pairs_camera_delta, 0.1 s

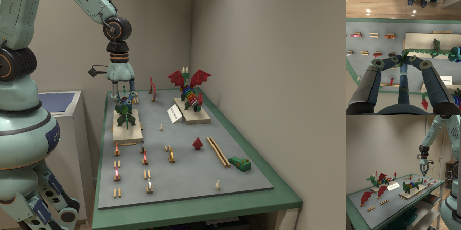R -179 -38 960, -2 94 35, 31 -33 89, 2, tips 0 -12 147, 6 5 146, -6 5 146. Base. Camera 514, 1 -92 -39

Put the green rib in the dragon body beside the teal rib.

position x=-5 y=-14 z=+47 rotation rx=+0.5 ry=-8.4 rz=-3.2 grip=-2 thumb thumb_x=+0 thumb_y=+14 thumb_z=-7 index index_x=-13 index_y=-9 index_z=-9 middle middle_x=+13 middle_y=-9 middle_z=-8
